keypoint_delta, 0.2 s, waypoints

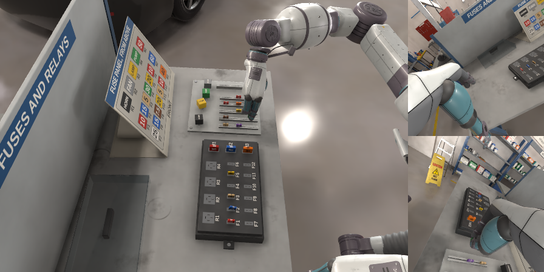R 166 799 750, -3 100 -9, -30 -9 -95, 0, tips 21 46 153, 25 66 155, 9 55 79. L 244 617 155, 0 100 0, 100 0 -4, 119, tips 22 14 152, 30 -130 154, 6 -130 154. Camera 905, 1 77 63, 100 -1 0

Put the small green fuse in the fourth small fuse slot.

R469500398500500499500500499t501509497i501490497m500500500 L500500500500500501500500501
